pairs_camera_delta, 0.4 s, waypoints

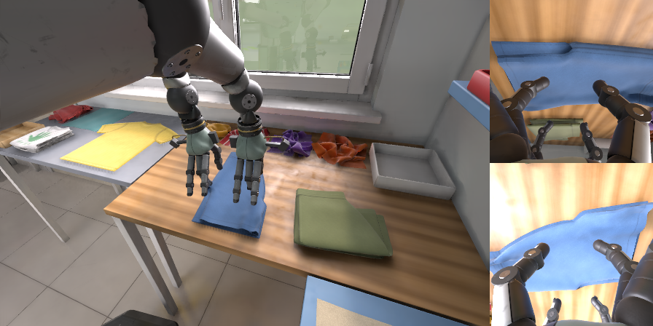R 32 43 631, 13 82 55, -30 56 -77, 59, tips 0 -39 145, 23 103 129, 0 37 147, -23 103 129. L -92 30 671, 27 82 50, 30 -56 77, 58, tips 0 39 145, 23 -102 129, 0 -37 146, -23 -103 129. Base. Camera 482, -5 -81 -58

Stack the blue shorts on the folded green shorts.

R: position x=+5 y=+45 z=+30 rotation rx=-0.1 ry=-0.2 rz=-0.1 grip=+1 thumb thumb_x=+0 thumb_y=+0 thumb_z=+0 index index_x=+0 index_y=-1 index_z=+0 middle middle_x=+0 middle_y=+0 middle_z=+0 ring ring_x=+0 ring_y=+0 ring_z=+0 | L: position x=+2 y=+43 z=+30 rotation rx=+0.0 ry=+0.2 rz=+0.1 grip=+1 thumb thumb_x=+0 thumb_y=+1 thumb_z=+0 index index_x=+0 index_y=+0 index_z=-1 middle middle_x=+0 middle_y=+0 middle_z=+0 ring ring_x=+0 ring_y=+0 ring_z=+0 | base forward=+0 left=+0 turn_left=+0.0
